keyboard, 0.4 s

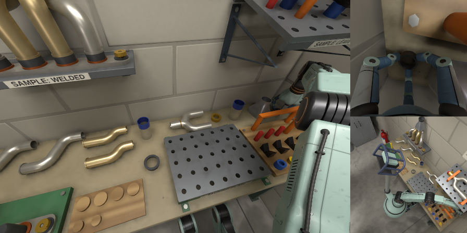R 588 483 539, 9 98 15, -99 7 10, 37, tips 0 -28 146, 23 13 144, -22 12 146. Base. Head -14 45. Camera 1259, 0 70 71, 100 0 0

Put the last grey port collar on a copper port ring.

> d1 r22 w2 i2 q1 l2 x15
